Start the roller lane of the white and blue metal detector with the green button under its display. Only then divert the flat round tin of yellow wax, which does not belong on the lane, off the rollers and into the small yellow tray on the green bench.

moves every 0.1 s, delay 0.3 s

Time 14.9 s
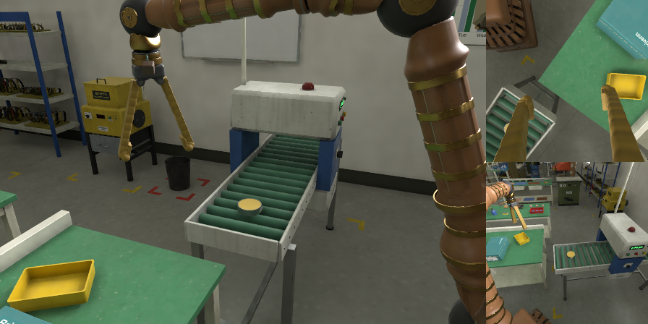C523 R444586467500600500408500461140

hold
R506501505
R515503512500502500500
R526504520501503500500
R535506527501504500500
R541507531501504500500
R542507532502504500500
R543506532502504499500
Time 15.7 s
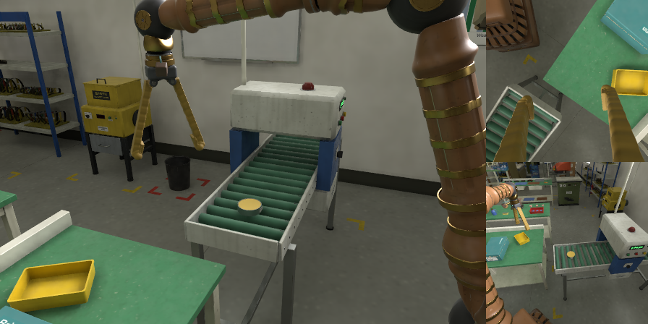C523 R452588474500600501407500464140

R542507533502505499500
R542507533503505499500
R543507533503504499500
R543507533502504499500
R542507533502505499500
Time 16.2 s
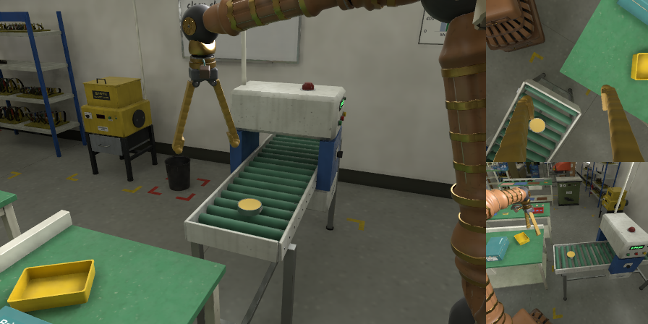C523 R476592492499600502404500472140

R542508533503505498500
R543507533503504498500
R543507533503504499500
R542508533502505499500
R542507533502505499500
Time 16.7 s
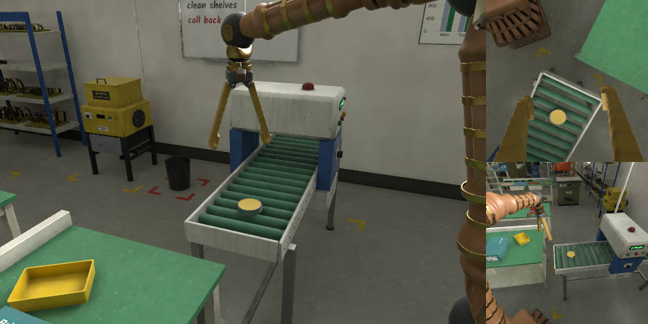C523 R499596510500600504402501480140

R542507534503504498500
R542507533503504498500
R542508533503505499500
R543507534503505499500
R543507533502504498500
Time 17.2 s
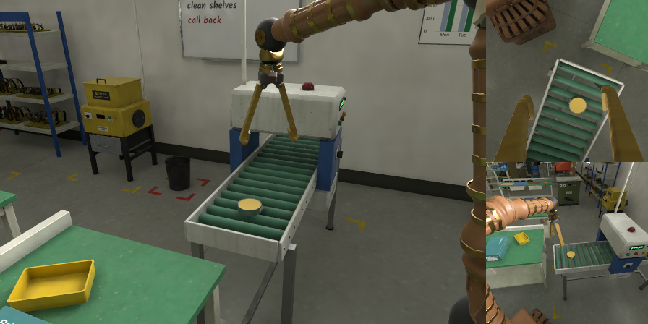C523 R523601528500600507401501488140

R542507533502504498500
R542507534503505498500
R542508534503505498500
R542508533502504499500
R542507534502504499500
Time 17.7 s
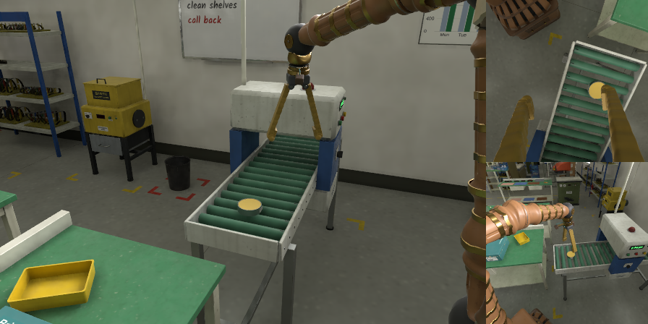C523 R546605547500600509400501497140

R542507534503505498500
R542507533503505498500
R542508533502504498500
R542508534502504498500
R542508534503505499500
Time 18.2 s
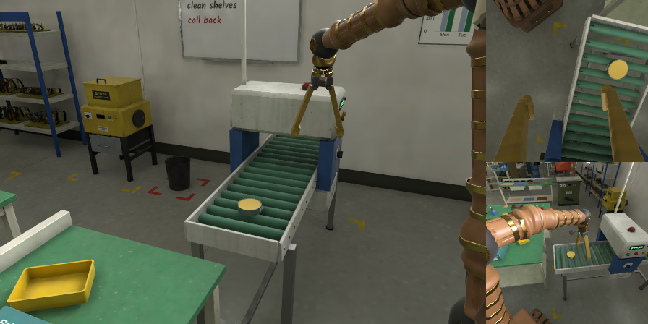C523 R570609565502599511400501506140

R542507533503505499500
R542508533502505498500
R542508533502505498500
R542508534502504499500
R542507534502504499500
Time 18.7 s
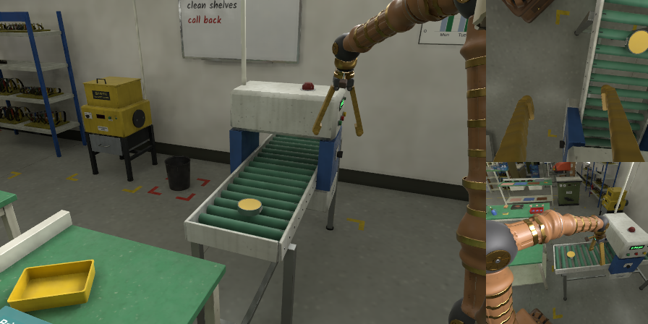C523 R593614583503599513401501515140

R542507534503505498500
R542507534503505498500
R541508535502504499500
R540509535502504499500
R539509537502505499500
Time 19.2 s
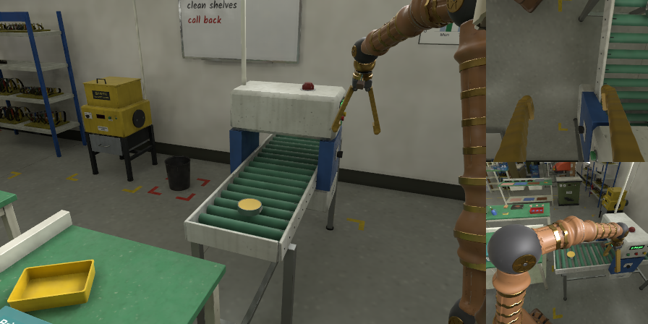C523 R616618602504599515403501523140

R537509539503505499500
R534510541503505499500
R531509541502504498500
R528510540502504498500
R523508534502504499500
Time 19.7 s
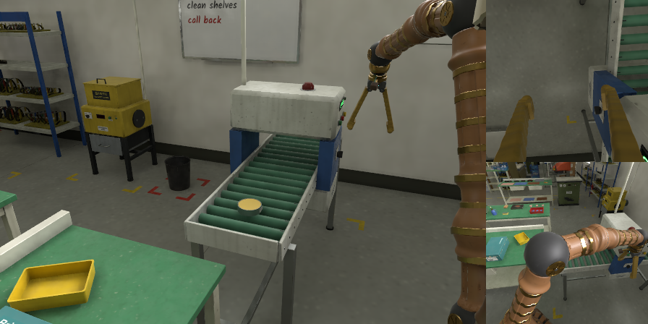C523 R638623622505598517405500531140

R515505525502503499500
R508502514
R503501505
hold
R500500500501500500500
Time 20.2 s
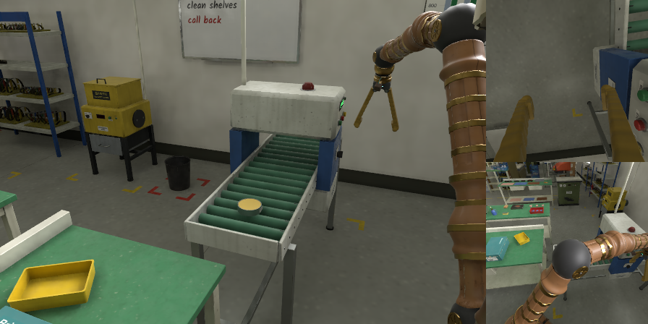C523 R650627640507598518407500538140

hold
hold
R492501506
R480505515500499500500
R473506517
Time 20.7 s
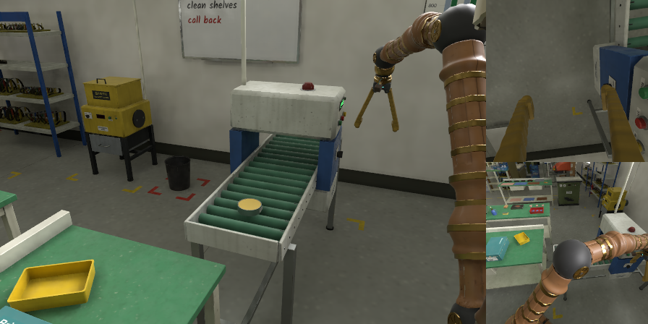C523 R651628641508598519407500538140

R473503514
R478500509
R483500506
R494500502
R507501495500500500485
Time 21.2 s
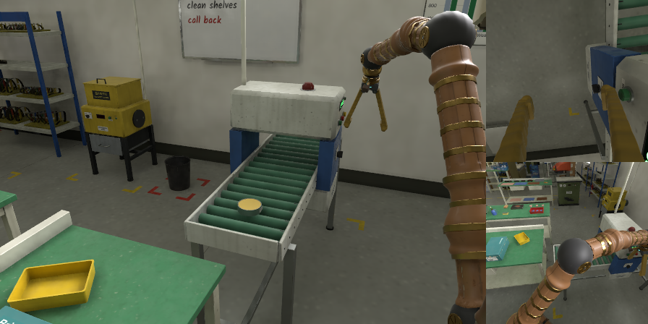C523 R639629648508598519407501537140

R505505482
R494512468
R480521455
R469529446
R453533454
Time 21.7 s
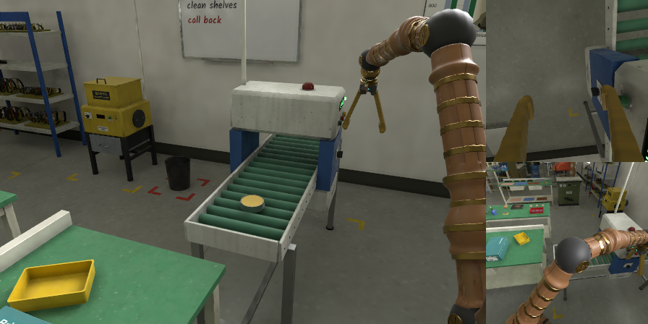C523 R638631643508598519407500537140

R435536472
R422537491499500501500
R416536504
R414536510
R414536513
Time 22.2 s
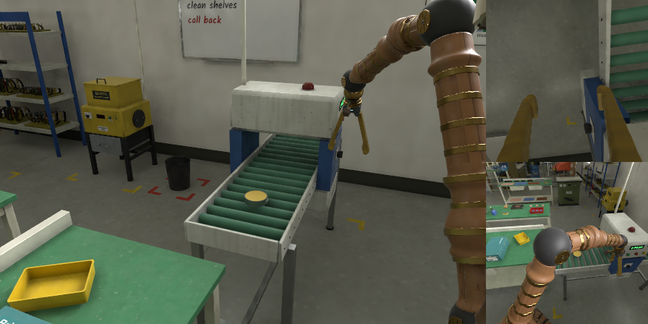C523 R612649622509598520407501537125

R416534513
R418534512
R424531513
R433526514
R444520515
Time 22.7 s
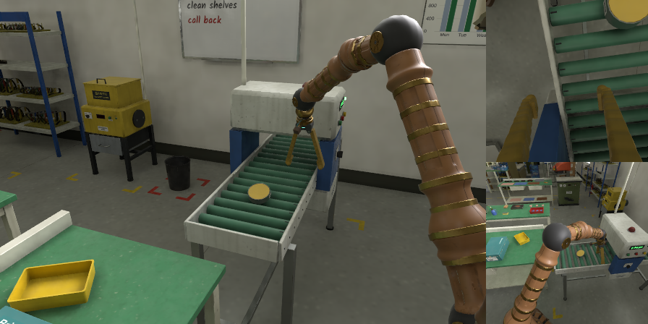C523 R565668627509598519407502537125

R456515515
R470510512
R482506508
R491502505
hold
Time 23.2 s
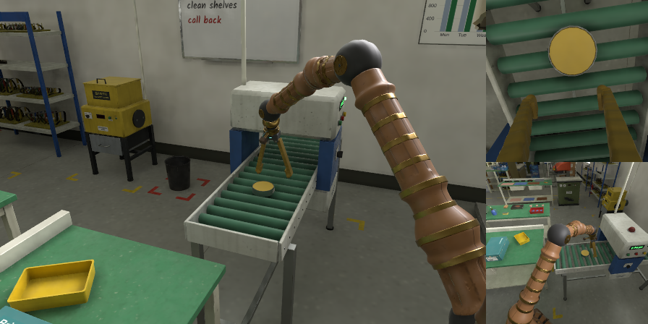C523 R534680634509598519407501537125

hold
hold
hold
R500511503500500500460
R501522507500500500460
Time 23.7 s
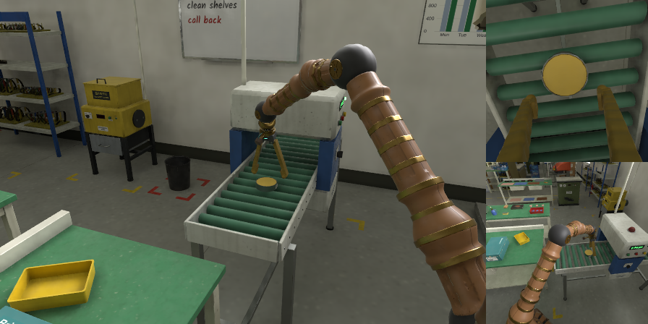C523 R531682636508598519407500537125

R504521513500500500460
R507512518
R508507520500500500460
R508502520
R508500520
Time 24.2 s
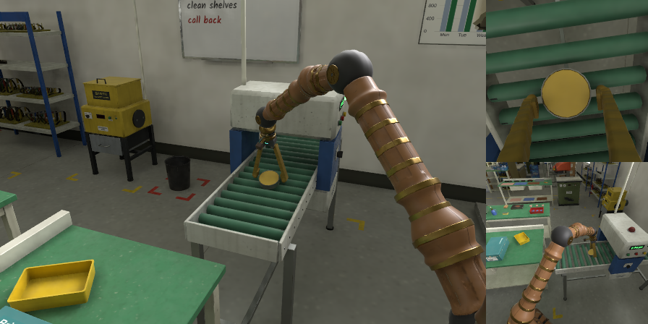C523 R532689640508598519407500537118

R508500519
R508500519
R507499519
R506493516
R504484511
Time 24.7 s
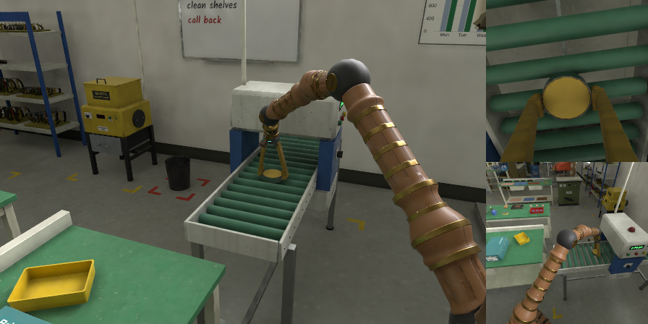C523 R536690651508598519407500537101

R501471501
R497462491
R494464486
R495476486
R497487492
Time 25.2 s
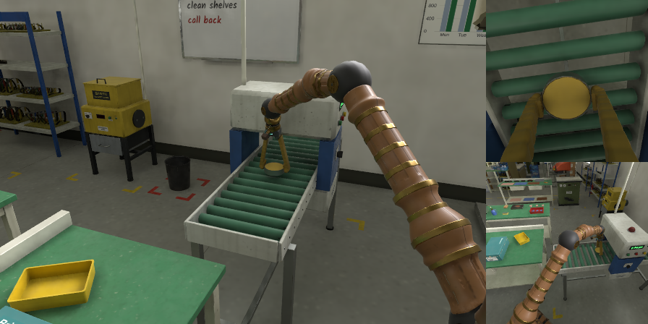C523 R538681656508598519407500537100

hold
hold
hold
hold
hold
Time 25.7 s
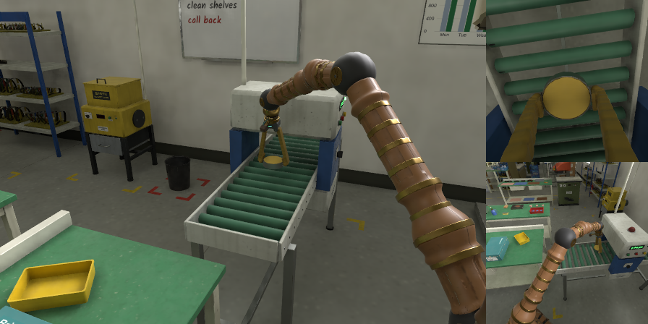C523 R536673651508598519407500537100

R492498491500499500500
R482497481
R473495472500498500500
R468494465500498500500
R464494461500498500500
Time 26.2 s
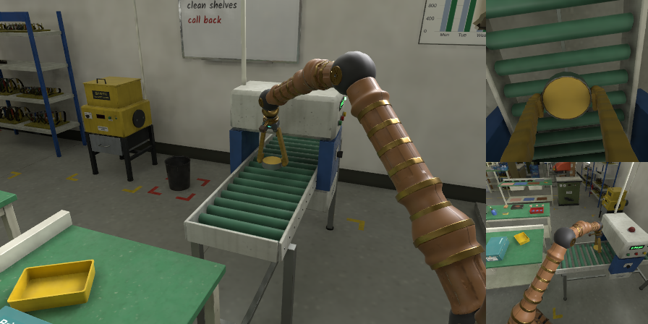C523 R534672649508598519407500536100

R463494461499498500500
R463495461498497501500
R464494461499497501500
R464494462
R463495462499498500500
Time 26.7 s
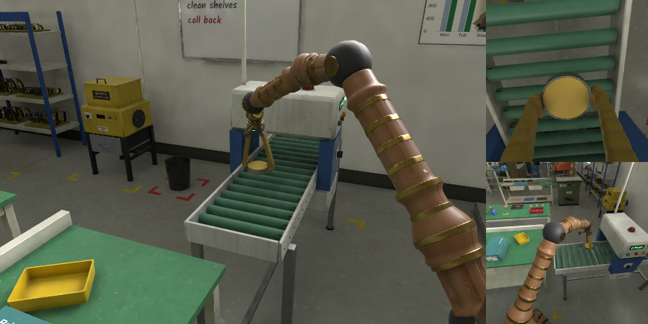C523 R515670629507598520405500533100

R463496461499497500500
R464496461499497501500
R464497461499498501500
R463496461499498501500
R463497461499498500500
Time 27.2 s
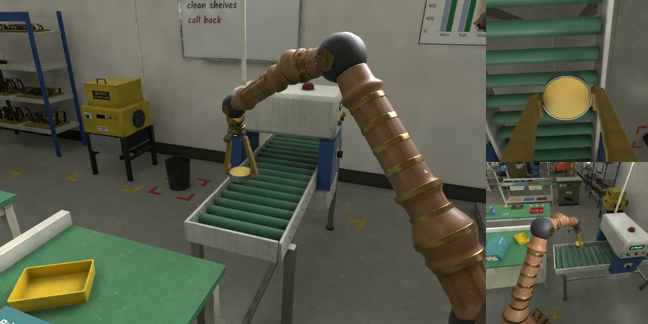C523 R495668607507598521404501528100

R463498461499498500500
R463499461499497501500
R464499462499497501500
R464499462499498501500
R463499461499498501500
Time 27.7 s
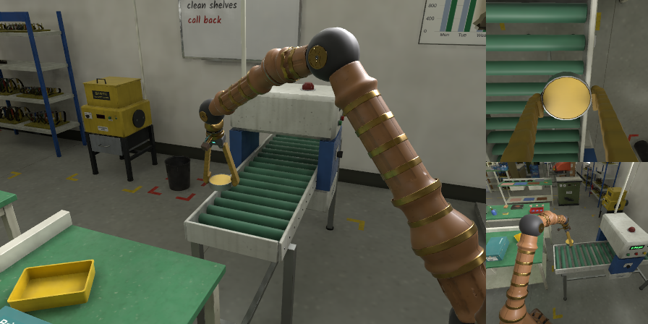C523 R474667586506598521403501524100

R463499461499497500500
R464499461499497500500
R464499461499498501500
R463499461499498501500
R463499461499497501500
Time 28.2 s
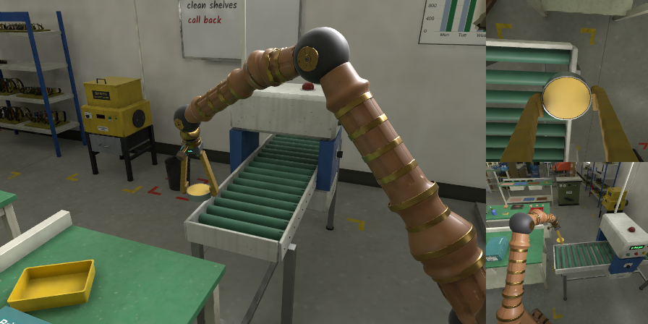C523 R454667564505598521402501519100

R463499461
R463499462499498501500
R464499462499497500500
R464499461499497500500
R463499461500498501500
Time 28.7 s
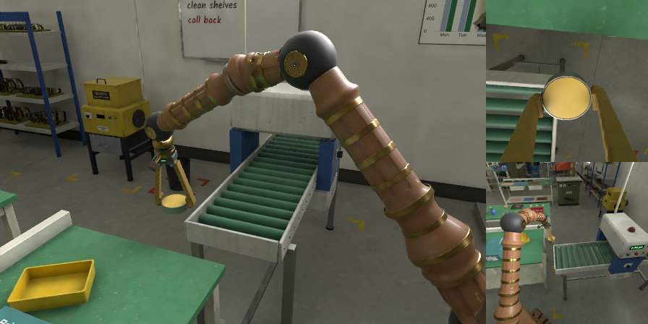C523 R433667542503598521401500515100

R463499461500498501500
R464500461499497501500
R463501461499497501500
R463501462499498501500
R464501462500498500500
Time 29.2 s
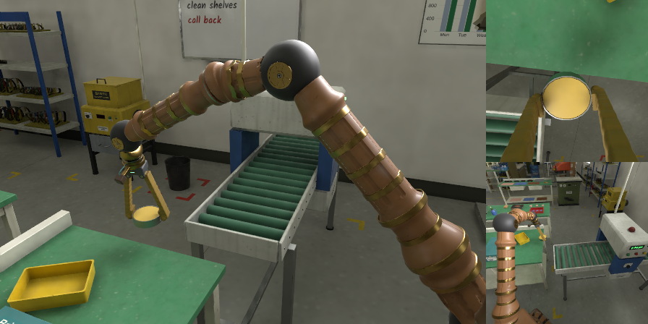C523 R413667520503598521401501511100

R464502461500497500500
R463502461499497501500
R463502462499498501500
R463504462500498501500
R464503461500497501500
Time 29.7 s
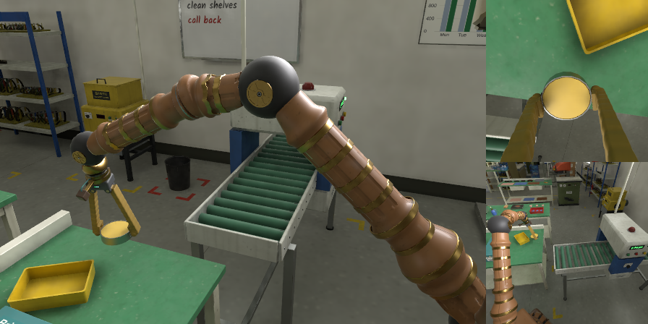C523 R392668499502598521400501506100

R464503461
R464503462499498501500
R465504463499497501500
R468503466
R475502474500498501500
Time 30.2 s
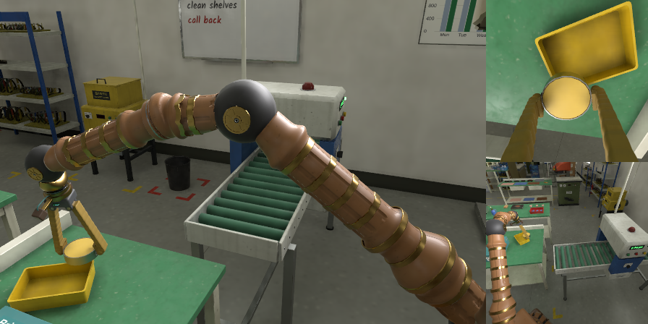C523 R372670477501598521400501502100

R484501483
R492500491
hold
hold
hold
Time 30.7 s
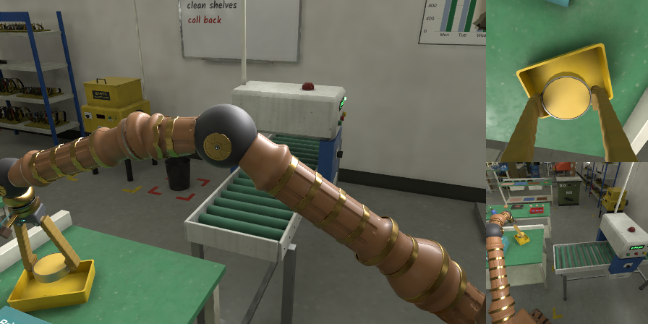C523 R359672463500598521400500499100

hold
hold
R499507499
R498517499
R498525499
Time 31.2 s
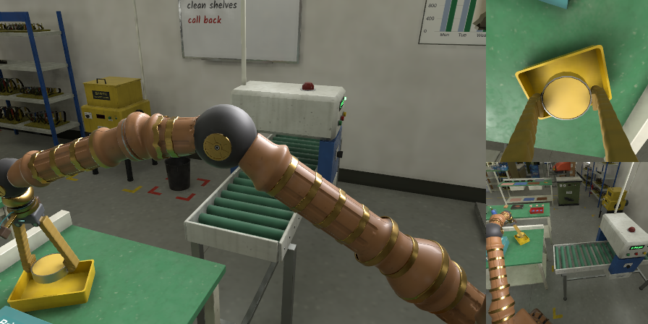C523 R358672463499598521400500499100

R499527500
R500525500
R501519500
R500513500
R500510500500500500516
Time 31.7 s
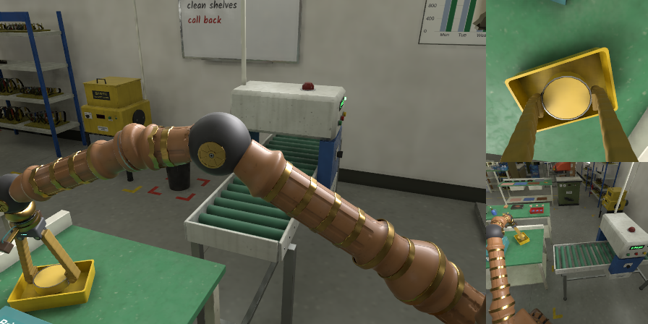C523 R358684463500598521400500499100

R500505500
hold
hold
hold
hold
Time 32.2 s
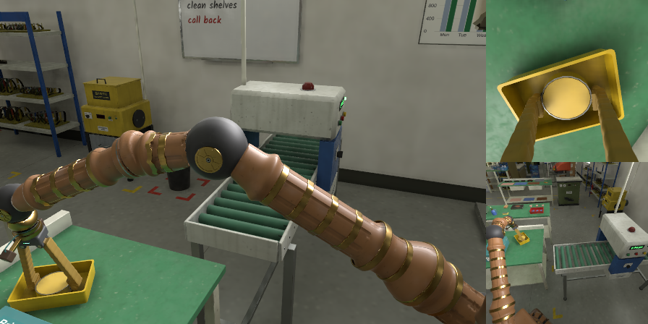C523 R357689463500598521400500499103

hold
hold
R500490500
R500478500
R501466500
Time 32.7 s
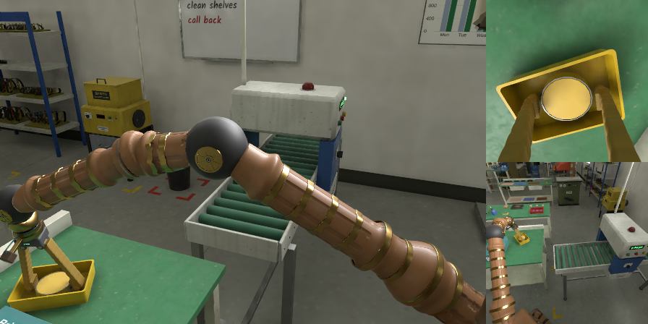C523 R358690463500598521400500499117

R502459499500500500523
R504454498
R507455498
R509456498
R509461498
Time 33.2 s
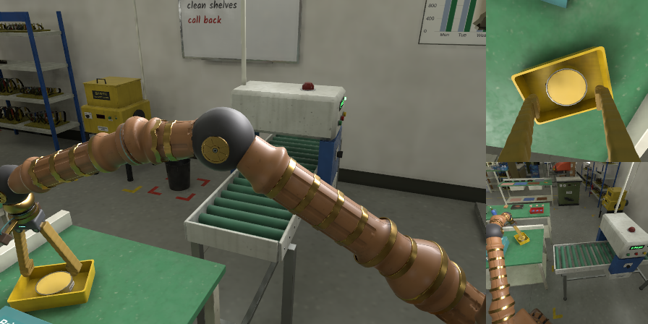C523 R358674462499598521400499498117

R506471498
R504481499
R503491500
hold
R500500500
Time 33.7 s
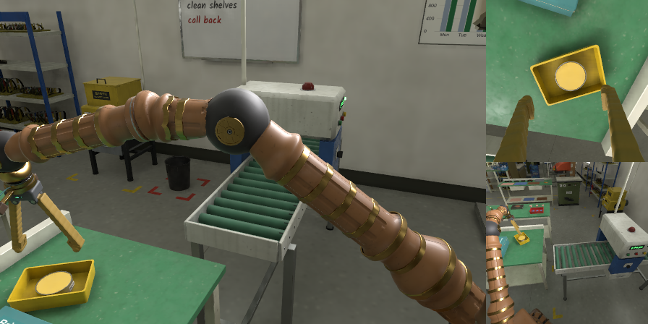C523 R362654461499598521400499498140

hold
hold
hold
hold
hold
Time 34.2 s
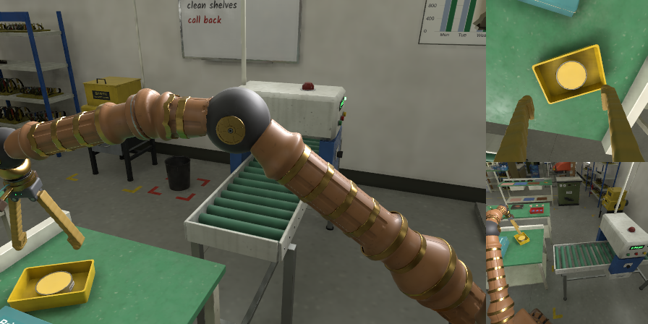C523 R362652461499598521400500499140

hold
hold
hold
hold
hold
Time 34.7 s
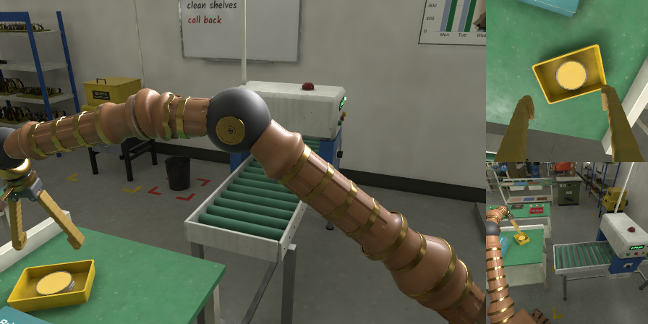C523 R362652461499598521400500499140

hold
hold
hold
hold
hold
